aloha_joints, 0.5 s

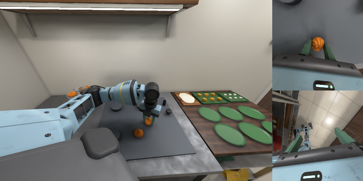R joints 45 124 12 120 -47 96 -149, 314 -386 1153, 0 0 -100, 0 -100 0, 110. L joints 92 55 -62 110 77 -100 73, 481 296 873, 0 1 -100, 38 -93 0, 41. Torso joints 386. Base. Head 49 32. Camera 181 68 1312, 56 64 -52, 75 -66 0
[1.600, 0.960, -1.083, 1.923, 1.347, -1.749, 1.267, 0.38, 0.777, 2.165, 0.204, 2.098, -0.814, 1.674, -2.598, 1.00, 0.386, 0.000, 0.000, 0.000, 0.851, 0.551]

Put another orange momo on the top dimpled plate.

[1.628, 1.150, -0.993, 1.981, 1.468, -1.798, 1.187, 0.36, 0.776, 2.164, 0.203, 2.099, -0.816, 1.673, -2.598, 1.00, 0.387, 0.000, 0.000, 0.000, 0.851, 0.551]
